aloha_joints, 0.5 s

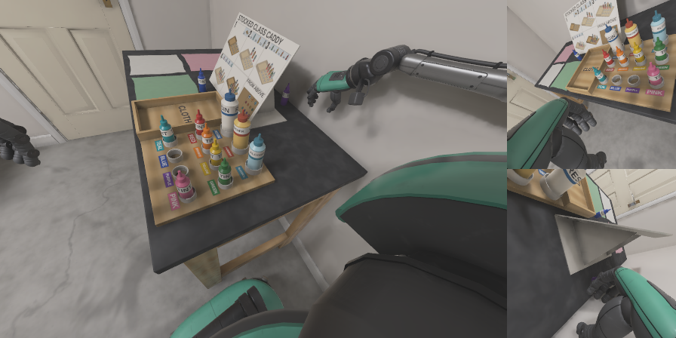R joints 62 113 -57 107 97 -38 -30, 459 -571 117, 17 -41 -90, 93 38 0, 46, tips 15 16 124, 21 77 126, 4 77 125, -13 78 122, -27 80 109. L joints 67 52 -32 125 78 -89 13, 462 139 171, 0 0 -100, -71 70 0, 42, tips 15 -18 125, 22 -75 126, 4 -75 125, -12 -75 122, -28 -78 109. Torso joints 176. Base. Head -35 40. Camera 160 -48 395, 48 -43 -76, -55 -82 12
[1.175, 0.916, -0.553, 2.176, 1.368, -1.559, 0.228, 0.44, 0.015, -0.018, 0.125, 0.022, -0.075, 0.126, 0.004, -0.075, 0.125, -0.012, -0.075, 0.122, -0.028, -0.078, 0.109, 1.089, 1.973, -0.987, 1.865, 1.689, -0.666, -0.530, 0.48, 0.015, 0.016, 0.124, 0.021, 0.077, 0.126, 0.004, 0.077, 0.125, -0.013, 0.078, 0.122, -0.027, 0.080, 0.109, 0.176, 0.000, 0.000, 0.000, -0.602, 0.699]

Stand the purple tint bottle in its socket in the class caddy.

[1.172, 0.918, -0.552, 2.177, 1.369, -1.557, 0.227, 0.44, 0.015, -0.019, 0.125, 0.022, -0.076, 0.126, 0.004, -0.075, 0.125, -0.012, -0.075, 0.122, -0.028, -0.078, 0.109, 1.054, 1.724, -0.844, 1.625, 1.605, -0.800, -0.582, 0.48, 0.015, 0.016, 0.124, 0.021, 0.077, 0.126, 0.004, 0.077, 0.125, -0.013, 0.077, 0.122, -0.027, 0.080, 0.109, 0.176, 0.000, 0.000, 0.001, -0.602, 0.699]
